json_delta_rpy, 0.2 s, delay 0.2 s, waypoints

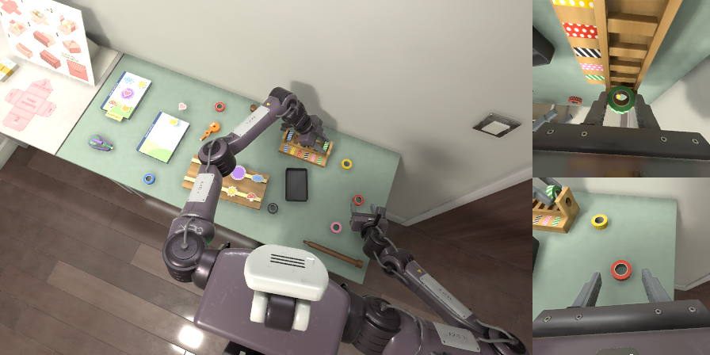R 438 -216 58, 72 18 -67, 23 -97 -1, 61. L 620 -17 64, -2 -67 -74, 100 -3 0, 40. Base. Camera 81 33 1151, 30 10 -95, 33 -94 1

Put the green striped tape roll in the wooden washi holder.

{"right": {"position": {"x": 23.6, "y": 8.2, "z": -25.0}}, "left": {"position": {"x": 0.0, "y": 0.0, "z": -6.0}, "rotation": {"roll": 0.5, "pitch": -0.2, "yaw": 0.1}, "grip": 0.33}, "base": {"forward": 0.1, "left": 0.5, "turn_left": 0.0}}
